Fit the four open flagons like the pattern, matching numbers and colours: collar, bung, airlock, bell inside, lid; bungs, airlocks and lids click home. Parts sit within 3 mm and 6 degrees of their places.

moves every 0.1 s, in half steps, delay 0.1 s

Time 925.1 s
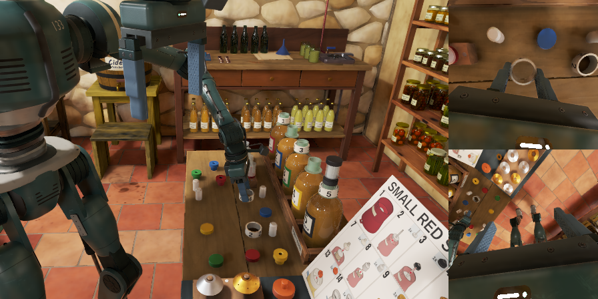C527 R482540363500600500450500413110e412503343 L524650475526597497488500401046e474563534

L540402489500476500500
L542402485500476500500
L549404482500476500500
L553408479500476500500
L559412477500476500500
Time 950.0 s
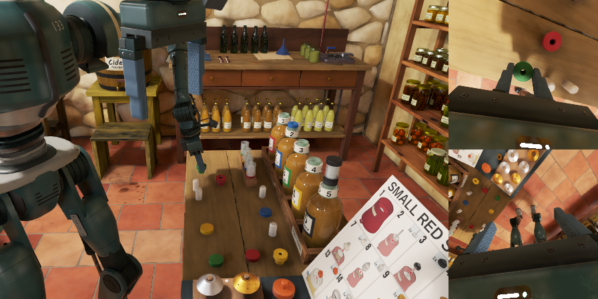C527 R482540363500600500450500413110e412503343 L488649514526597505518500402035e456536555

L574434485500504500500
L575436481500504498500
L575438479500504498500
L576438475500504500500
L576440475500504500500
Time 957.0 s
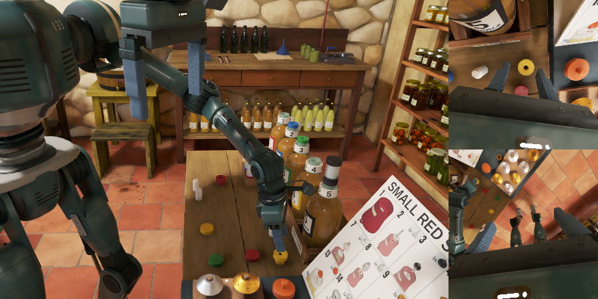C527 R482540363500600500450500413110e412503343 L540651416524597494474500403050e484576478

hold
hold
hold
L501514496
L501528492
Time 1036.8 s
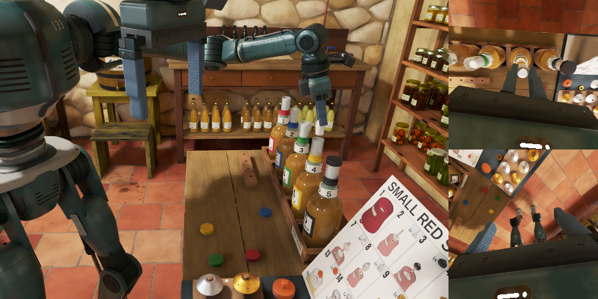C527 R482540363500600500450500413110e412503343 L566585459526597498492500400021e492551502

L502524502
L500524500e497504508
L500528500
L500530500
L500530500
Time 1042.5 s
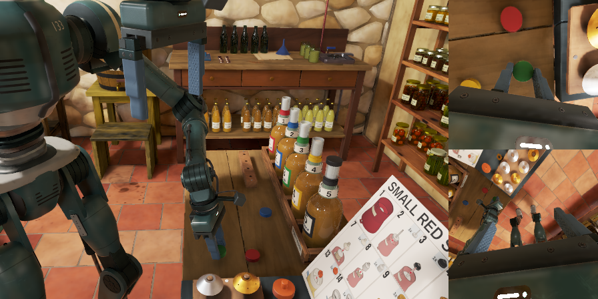C527 R482540363500600500450500413110e412503343 L503652417525597494476500403037e478585496

L546418552500492500500
L547422555500492500500
L549424557500492500500
L549426557502492500500
L551428559502492500500
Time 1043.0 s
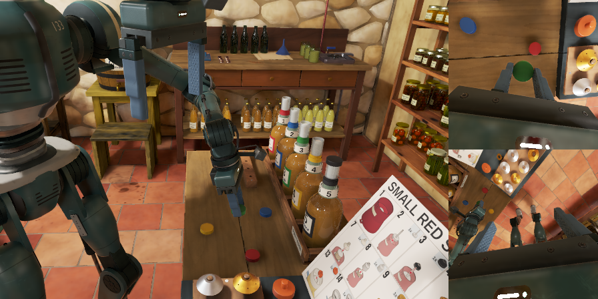C527 R482540363500600500450500413110e412503343 L516630432526596495483500401037e483574509

L553430561500492500500
L555430561500492500500
L556434564500492500500e504456535
L558436566500492500500e502458533
L558440566500492500500e500464528
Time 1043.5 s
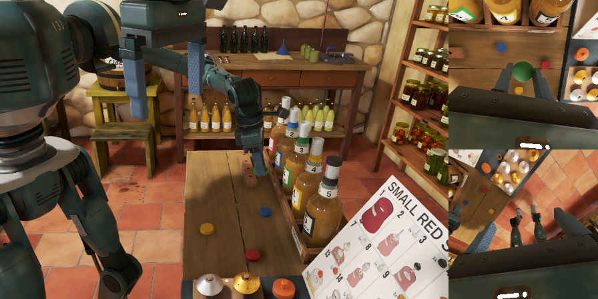C527 R482540363500600500450500413110e412503343 L530610449526597497490500400037e483563520

L558442568502492500500e499468524
L560446570502492500500e499470520
L561450572500492500500
L565456575500492498500
L565462577500492498500
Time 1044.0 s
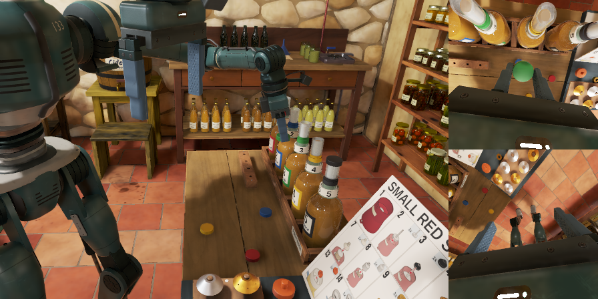C527 R482540363500600500450500414110e412503343 L547595469526597499498499400037e483555525

L566474579502492500500
L567482577502492500500
L553494559500494498500
L533500539500496498500
L516502520
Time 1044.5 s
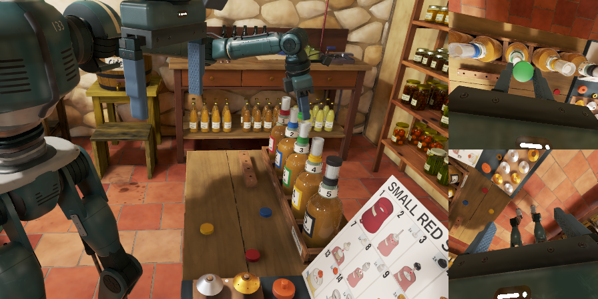C527 R482540363500600500450500413110e412503343 L563590488526597500504499400037e484552524

hold
hold
hold
L500510500
L500522502
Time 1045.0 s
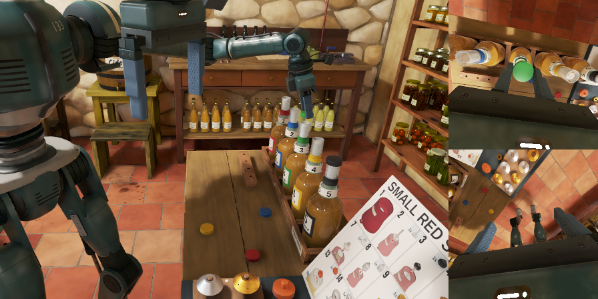C527 R482540363500600500450500413110e412503343 L564591489526597501504500400037e484552524

L500524502
L500520500
L498516500
L498516500
L500522500
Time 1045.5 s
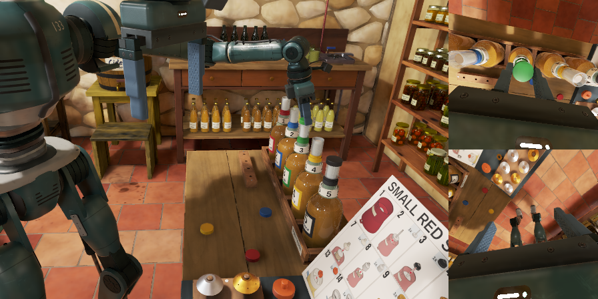C527 R482540363500600500450500413110e412503343 L564596489526597501504500400037e484554524

L502526502500500502500
L500530502
L500536502501500504500
L502536502
hold
hold
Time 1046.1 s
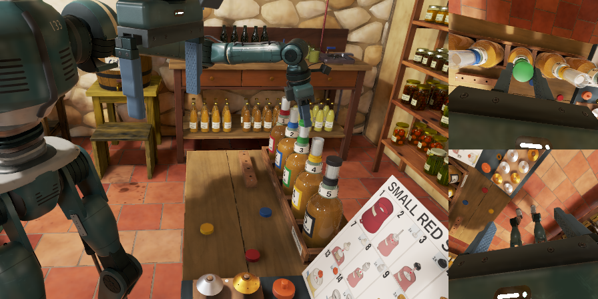C527 R481539363501600500450500413110e412503343 L564597489527596500505499400037e484555524

L500520502
L500506500502500502508
L500502500
L500500500500500500513
hold
hold
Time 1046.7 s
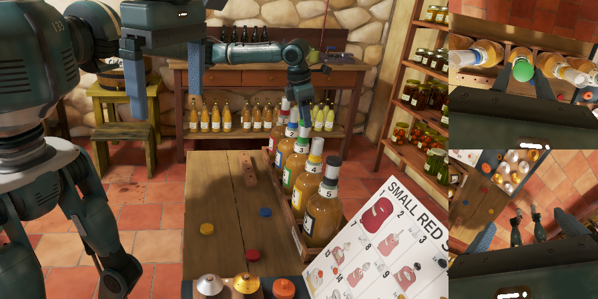C527 R482540363500600500450500413110e412503343 L564597489526597501505499400050e484555524

hold
L500496500
L496476499e501484504
L486458496
L460464485500500500503
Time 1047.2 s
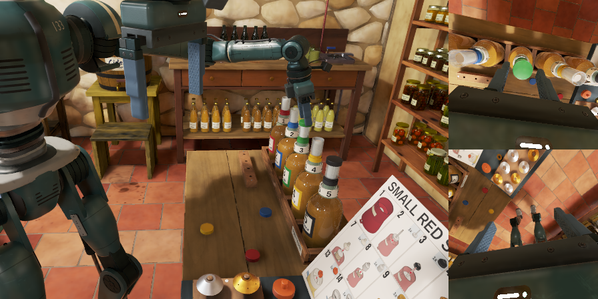C527 R482540363500600500450500413110e412503343 L563592489526597501505500400050e483552525

L437484470
L434520463
L439554460
L449574459500502502500
L456580462
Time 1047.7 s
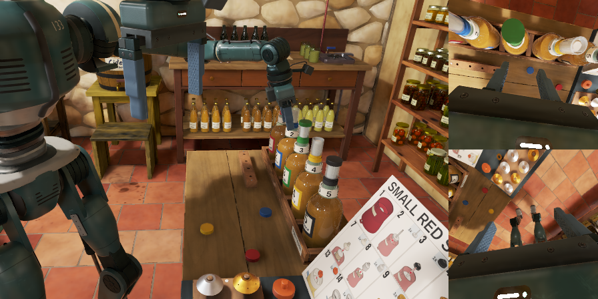C527 R482540363500600500450500413110e412503343 L547600479526597501504500400053e479555532

L462584465
L466586467
L470588470500502500500
L474588470
L479590473e500530482
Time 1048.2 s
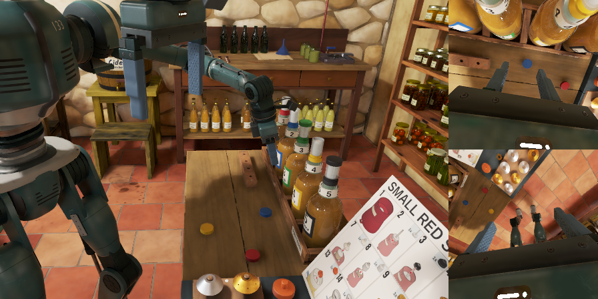C527 R482540363500600500450500413110e412503343 L538624470526597501503500400053e477564529

L485592474
L491592477
L496590481
L504574488
L509552495
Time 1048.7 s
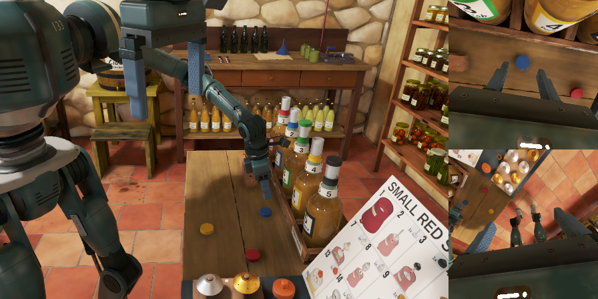C527 R482540363500600500450500413110e412503343 L536648465526597501504500400053e477574521

L506526499
hold
hold
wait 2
L500520500
L502542500500502500500
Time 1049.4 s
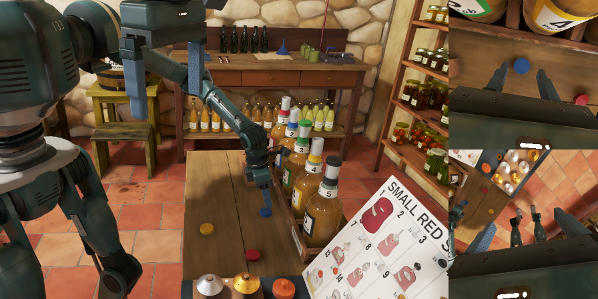C527 R482540363500600500450500413110e412503343 L537651465526597501504500400053e477576519

L500550500
L500544500
L500528500
L500514500
hold
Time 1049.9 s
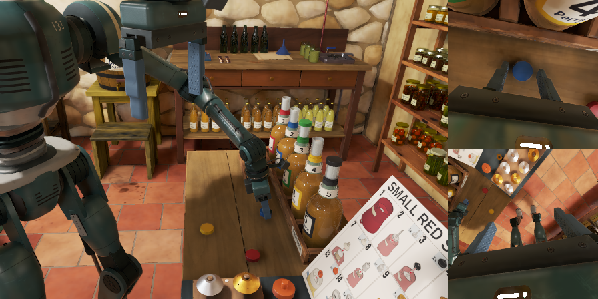C527 R482540363500600500450500413110e412503343 L537662464526597501503500400053e476580516

hold
L500500500500500500482
hold
hold
hold
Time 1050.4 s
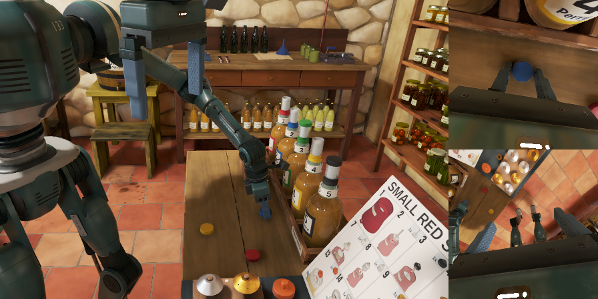C527 R482540363500600500450500413110e412503343 L537663465526597501503500400038e476580516

L500496500500500500490
L501480504
L505458509500498500500
L509434521500496500500
L514414532500496500500e507452541
